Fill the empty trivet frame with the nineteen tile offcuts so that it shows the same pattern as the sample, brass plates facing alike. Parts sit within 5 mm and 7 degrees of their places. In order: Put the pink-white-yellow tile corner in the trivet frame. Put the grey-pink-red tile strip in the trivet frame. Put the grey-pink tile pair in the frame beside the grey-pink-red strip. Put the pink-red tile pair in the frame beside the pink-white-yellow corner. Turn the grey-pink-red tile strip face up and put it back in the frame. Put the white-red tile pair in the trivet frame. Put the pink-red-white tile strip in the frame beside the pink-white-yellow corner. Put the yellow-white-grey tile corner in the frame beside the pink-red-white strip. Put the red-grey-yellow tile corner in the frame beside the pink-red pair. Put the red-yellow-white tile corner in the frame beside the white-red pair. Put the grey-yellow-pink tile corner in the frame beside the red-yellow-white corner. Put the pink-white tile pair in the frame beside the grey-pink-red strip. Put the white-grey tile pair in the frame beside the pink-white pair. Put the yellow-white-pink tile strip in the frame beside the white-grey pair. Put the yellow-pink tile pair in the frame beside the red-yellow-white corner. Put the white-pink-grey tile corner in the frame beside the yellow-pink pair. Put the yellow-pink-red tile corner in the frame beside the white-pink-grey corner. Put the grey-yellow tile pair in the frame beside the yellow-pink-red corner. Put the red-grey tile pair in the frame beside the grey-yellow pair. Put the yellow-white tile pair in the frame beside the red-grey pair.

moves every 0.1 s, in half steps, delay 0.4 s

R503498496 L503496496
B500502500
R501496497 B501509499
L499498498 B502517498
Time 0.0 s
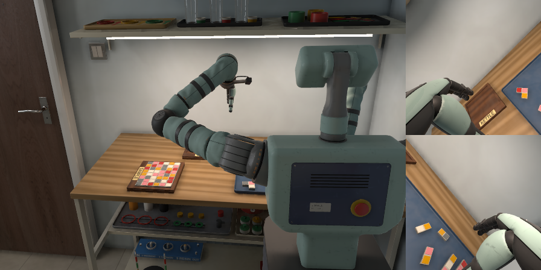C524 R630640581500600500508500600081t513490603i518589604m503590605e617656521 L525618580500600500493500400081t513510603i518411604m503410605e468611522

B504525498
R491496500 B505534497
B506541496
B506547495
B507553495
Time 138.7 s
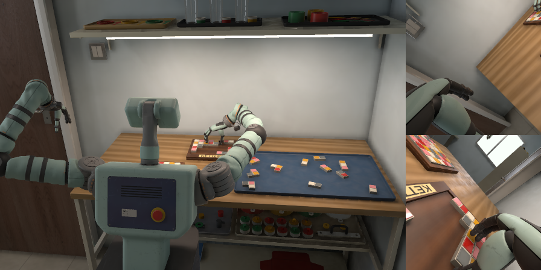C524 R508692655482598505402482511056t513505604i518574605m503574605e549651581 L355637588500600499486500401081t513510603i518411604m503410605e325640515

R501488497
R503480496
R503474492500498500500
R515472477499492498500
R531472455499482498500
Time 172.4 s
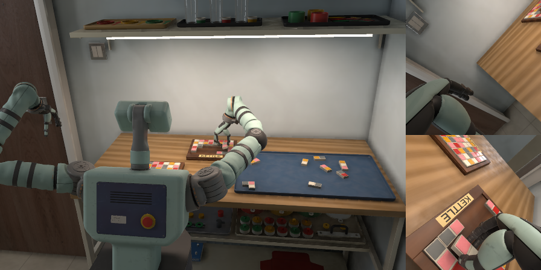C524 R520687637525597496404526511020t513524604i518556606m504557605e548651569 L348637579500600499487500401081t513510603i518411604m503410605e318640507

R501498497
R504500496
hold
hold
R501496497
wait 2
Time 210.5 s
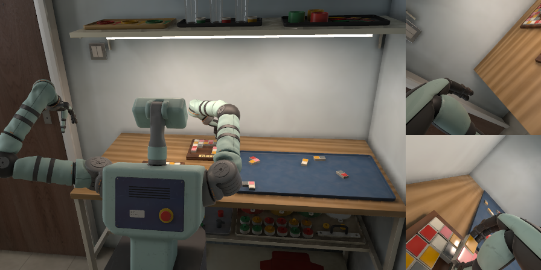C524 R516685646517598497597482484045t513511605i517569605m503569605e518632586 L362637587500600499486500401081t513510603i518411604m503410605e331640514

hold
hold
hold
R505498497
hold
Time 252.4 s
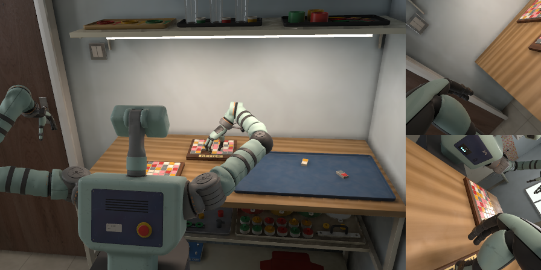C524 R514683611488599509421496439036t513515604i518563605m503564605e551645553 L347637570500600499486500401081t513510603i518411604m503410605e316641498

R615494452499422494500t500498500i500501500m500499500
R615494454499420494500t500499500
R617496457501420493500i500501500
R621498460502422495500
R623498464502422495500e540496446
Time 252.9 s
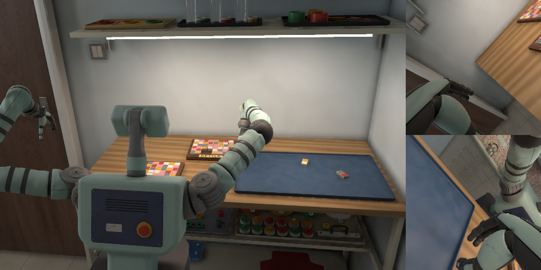C524 R544682597488599499483497401030t513519604i518560605m503561605e549629548 L346637570500600499486500401081t513510603i518411604m503410605e316641498

R623500468504420494500e555514435
R624500472504420496500e560528423
R628502474504422496500e559540421
R628502479505422497500e553548422
R631502480505422497500e543548425
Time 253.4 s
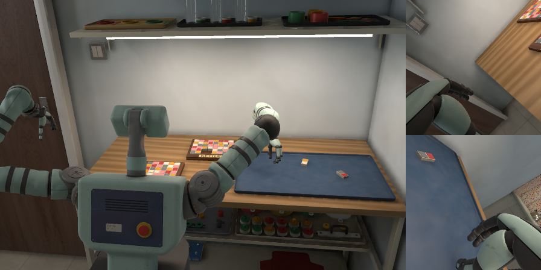C524 R577682586495600494554498416031t513517604i518561605m503561605e558626533 L347637570500600499486500401081t513510603i518411604m503410605e316641498

R632504483505422497500
R632508488505422497500
R629512490506424499500
R606514492504438500500
R576514496505458497500
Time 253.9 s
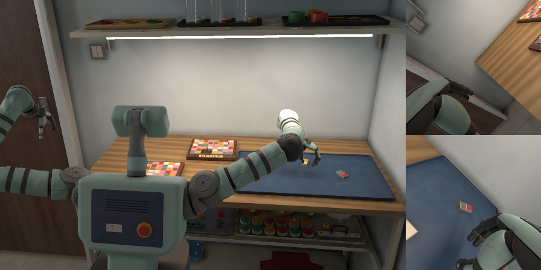C524 R612684580499600496597500475031t513517604i518561605m503561605e571637512 L347637570500600499486500401081t513510603i518411604m503410605e316641499

R541508497504478496500
R513500498503492496500
hold
hold
R499496498
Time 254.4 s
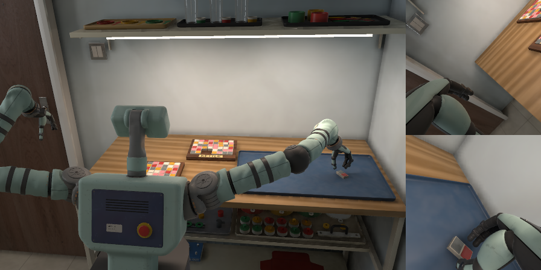C524 R640688578499600499596501530031t513517604i518561605m503561605e573642511 L347637570500600500486500401081t513510603i518411604m503410605e316641499

hold
R499506498
R497522499
R497528499
R497524499
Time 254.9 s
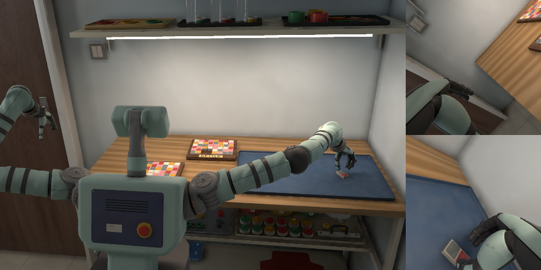C524 R641688578500600500595500531031t513517604i518561605m503561605e573642511 L347637570500600499486500401081t513510603i518411604m503410605e316641499

R499514498
R499504498500498500500
hold
hold
hold
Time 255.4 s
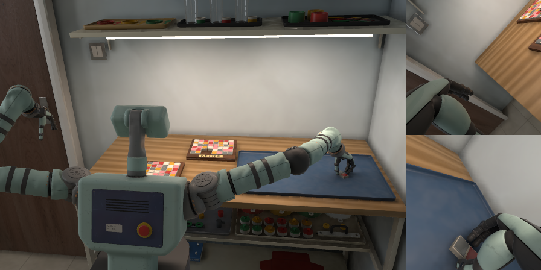C524 R641695578500600500595500531031t513517604i518561605m503561605e573643512 L347637570500600499486500401081t513510603i518411604m503410605e316641499

hold
R496494497
hold
R496494497
hold
R497496499
hold
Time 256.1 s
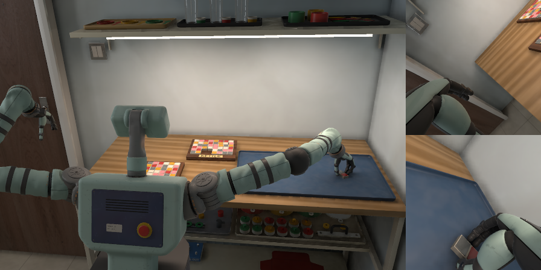C524 R641695578500600500595500532031t513517604i518561605m503561605e573643511 L347637570500600499486500401081t513510603i518411604m503410605e316641499

Rt500504500i500495500m500496500
hold
Rt500504500i500495500m500496500
Rt500503500i500495500m500496500
Rt500503500m500496500
Rt500499500i500499500m500500501
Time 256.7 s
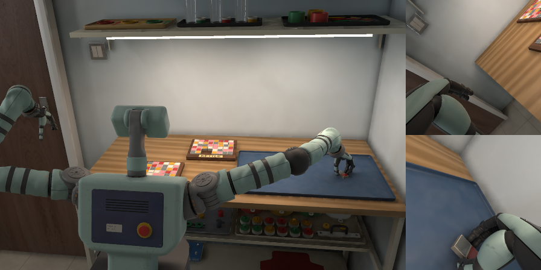C524 R640695578500600500595500532026t513520604i518558605m503558605e573643511 L347637570500600499486500401081t513510603i518411604m503410605e316641499

Rt500504499i500498499m500500499
Rt501508498i500495498m500499499
R499492498t501510498m500498499
R499482498i500494498m500497499
R486472503500502500500
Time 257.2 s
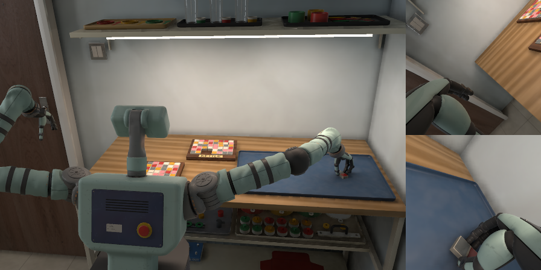C524 R640695578500600500595500532022t513520604i518555605m503556605e573643511 L347637570500600499486500401081t513510603i518411604m503410605e316641499

R464464509501504502500
R435462521499506503500
R405468534498508505500
R388474540498510505500
R383478543498510505500e490478521
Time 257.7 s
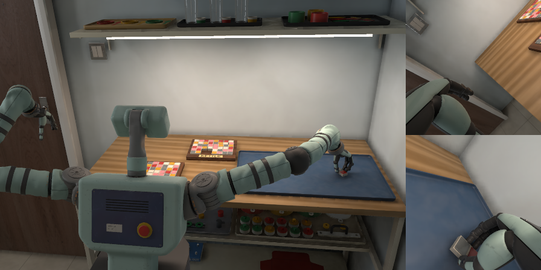C524 R637690579500600500595500531020t513522604i518554605m503555605e573642510 L347637570500600499486500401081t513510603i518411604m503410605e316641499

R381482544497510508500e486474534
R378486543497510508500e483474542
R378490543497510508500e479476548
R381490544499510507500t500503499i500498500m500498500e474474555
R381492544499510507500t499496502i500504502m500500501
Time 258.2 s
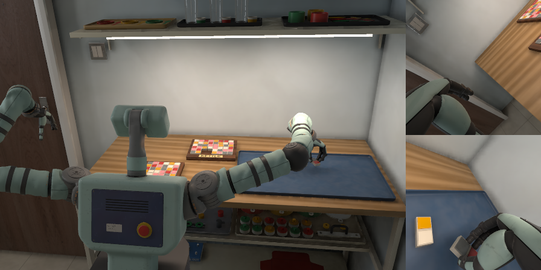C524 R608684591495600499597505522016t513524604i518552604m503554604e571637512 L347637570500600499486500401081t513510603i518411604m503410605e316641498

R380494542497512508500i500505502m500502501
R380494542499512507500t499501500i500501500m500500501
R380494542499510507500t500499500i500501500m500501500
R407496533499508507500t500504500i500498500m500498500
R456498515t500497501i500502501m500501500
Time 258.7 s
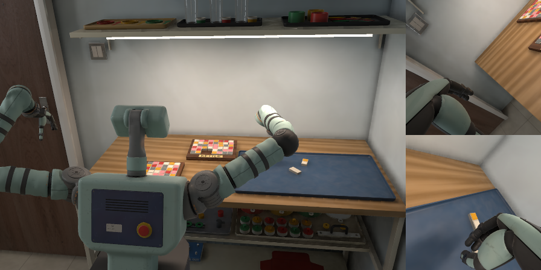C524 R575682604489599498599511512013t513527604i518552605m503553605e564631527 L347637570500600499486499401081t513510603i518411604m503410605e316641499

Rt500502500i499500500m500499500
Rt500498500i500501500
R503496496
hold
R499494498t500494500i500505500m500505500
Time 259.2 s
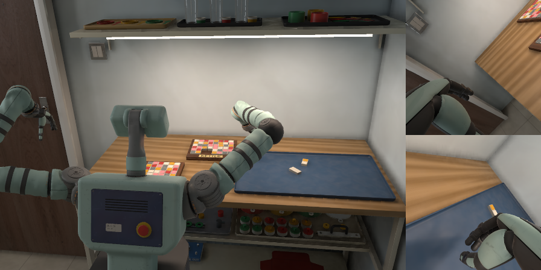C524 R555682612485599499599515506013t513528604i518552605m503553605e557628537 L346637570500600499486499401081t513510603i518411604m503410605e316641498

R499486498t500491500i500509500m500509500
R501476497
R501464497
R501460497
R501474497
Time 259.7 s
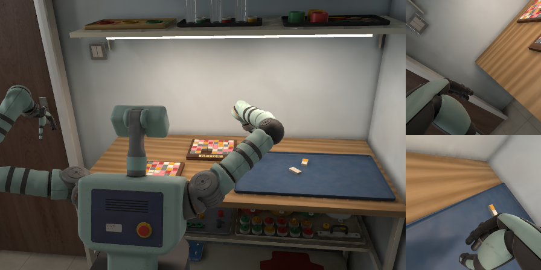C524 R555681612485599499599515506021t513523604i518556605m503556605e557627537 L347637570500600499486500401081t513510603i518411604m503410605e316641498

hold
hold
hold
hold
hold
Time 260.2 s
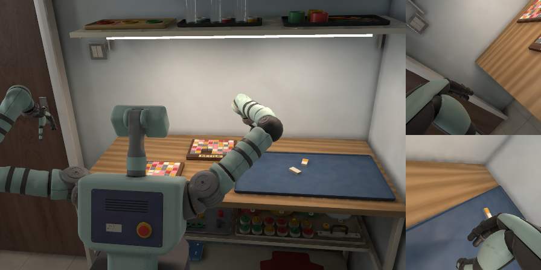C524 R555674612485599499599515506031t513518604i518561605m503561605e556625537 L347637570500600499486500401081t513510603i518411604m503410605e316641498

R501498497
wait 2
R501500479492516497500t500498500i500502500m500502500
R501504457484532495500t500492500i500507500m500507500
R501508439478546495500t500487500i500512500m500512500
R500514424470560497500
R500516420467564501500
R502520419466564504500
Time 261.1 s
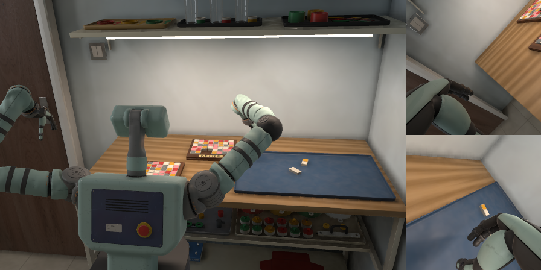C524 R556675607486599495599513493035t513516604i518564605m503563605e554624537 L347637570500600499486500401081t513510603i518411604m503410605e316641498

R504526418466566508500
R505530420469564513500
R506536435475550512500
R504538453483534511500
R501524475492518506500
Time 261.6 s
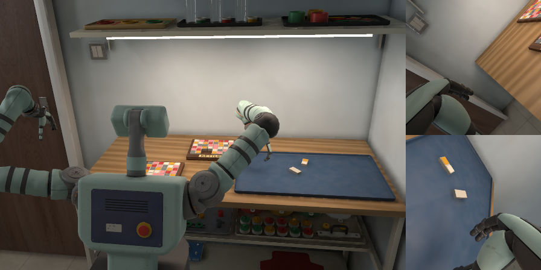C524 R555681585475594477577504436056t513505604i518573605m503573605e553622538 L346637570500600499486500401081t513510603i518411604m503410605e316641498

hold
hold
hold
B500499500
B504493500
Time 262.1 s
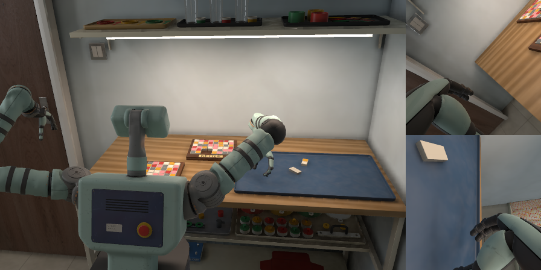C524 R555689575461588474556500417056t513505604i518573605m503573605e558627535 L347637570500600499486500401081t513510603i518411604m503410605e316641498

B510481500
B516468499
B521457499
B524451499
B525450499
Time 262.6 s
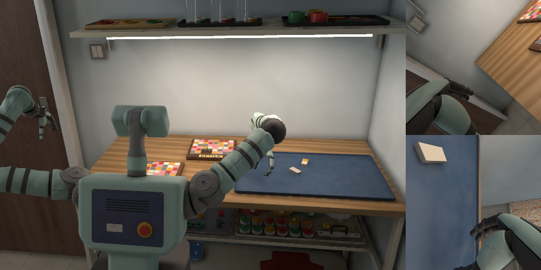C524 R558687576462589474556500417056t513505604i518573605m503573605e562627537 L349637571501600500486500401081t513510603i518411604m503410605e320641500

B523453499
B519460500
B515471500
B509483500
hold
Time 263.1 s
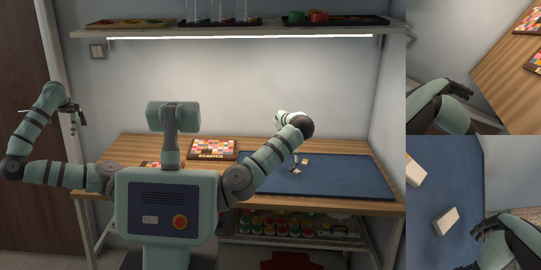C524 R588689585461588474556500417056t513505604i518573605m503573605e589627545 L379637581500600499486499401081t513510603i518411604m503410605e347641509

hold
hold
hold
hold
hold
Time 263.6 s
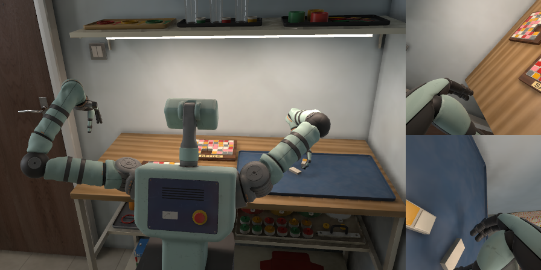C524 R596688588461588474556500417056t513505604i518573605m503573605e598627548 L387637584500600500486500401081t513510603i518411604m503410605e357641512

hold
hold
hold
hold
R497516499
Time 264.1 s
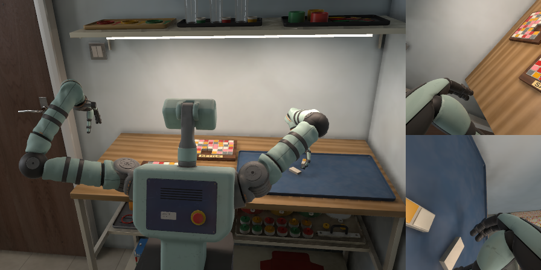C524 R596689588461588474556500417056t513505604i518573605m503573605e598627548 L388637584500600499486499401081t513510603i518411604m503410605e356641512

R495532498
R496530497
R499518498
R501508497
hold
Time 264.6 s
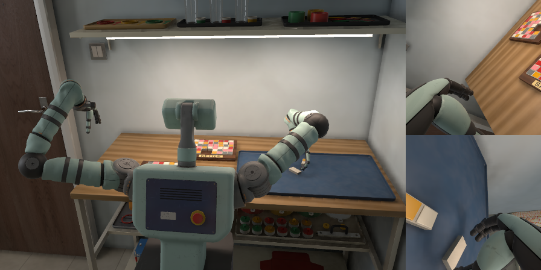C524 R595692588461588473556500417056t513505604i518573605m503573605e599629549 L387637584500600499486500401081t513510603i518411604m503410605e356641512

hold
Rt500505500i500496500m500497500
Rt500507500i500494500m500495500
Ri500494500
Rt500506500i500494500m500495500
Rt500500501i500500501m500495500
Rt500504500i500498500m500499500
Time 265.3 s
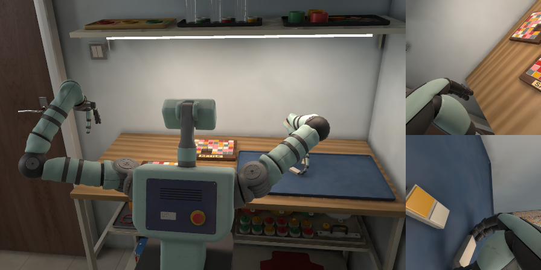C524 R595695588461588474556500417053t513507604i518572605m503572605e600631549 L387637584500600499486500401081t513510603i518411604m503410605e356641512

Rt501509500i500495500
Rt501511499i500493499
Rt501511499m500498500
R501490497i500493499m500497500
R499482498501500497500
R498476496506502486500i499492499
R496474496515504472500
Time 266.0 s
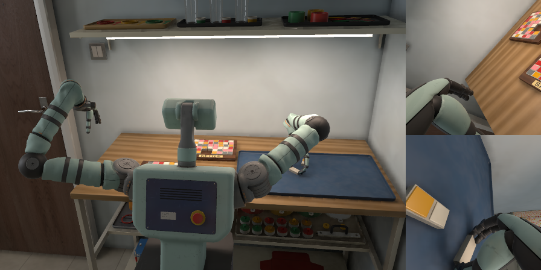C524 R595695588461588474556500417045t513511605i518568605m503568605e600631549 L387637584500600499486500401081t513510603i518411604m503410605e356641512

R493476495522508458500
R492482493526510449500
R492490493528512444500
R490494494527512442500
R490498494527512442500
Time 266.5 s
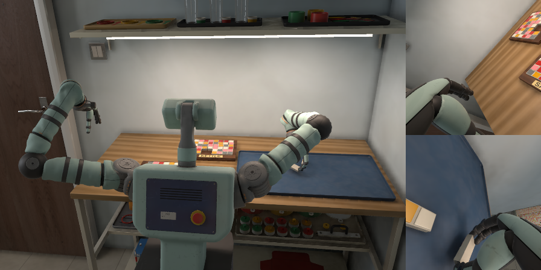C524 R595690588480597484553497415044t513511604i518568605m503567605e601628545 L387637584500600499486500401081t513510603i518411604m503410605e356641512

R492502493530512443500
R492504493530512443500
R490508494528512444500e467486541
R493512495525512447500e460486549
R494510496523510453500e461494548
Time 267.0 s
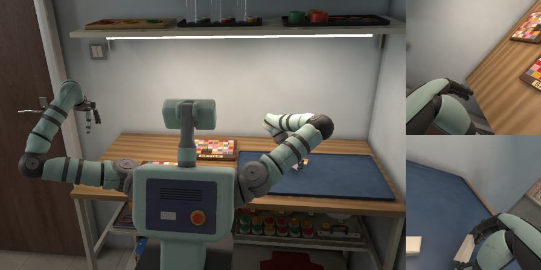C524 R594690587535593510540495409044t513511604i518568605m503567605e601628544 L387637584500600499486499401081t513510603i518411604m503410605e356641512

R496512496517508467500e468496538
R498512496511504481500e476500528
R501508497504502491500
R501504497
R500502496
